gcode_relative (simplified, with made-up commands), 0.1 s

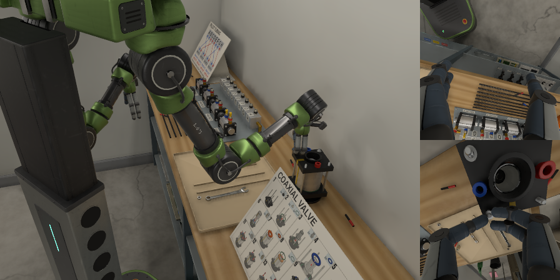R 575 -391 1035, -3 0 -100, -81 -59 2, 3, tips 0 -11 129, 12 11 131, -12 7 130. L 414 320 1041, 0 0 -100, 42 91 0, 126, tips 0 75 145, 12 -74 147, -12 -74 147. Base. Camera -461 -785 1780, 66 51 -55, 61 -79 1

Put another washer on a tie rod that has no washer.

T1 G91 G1 X0.2 Y-0.1 Z-0.9 A0.0 B0.0 C0.0 S0.0
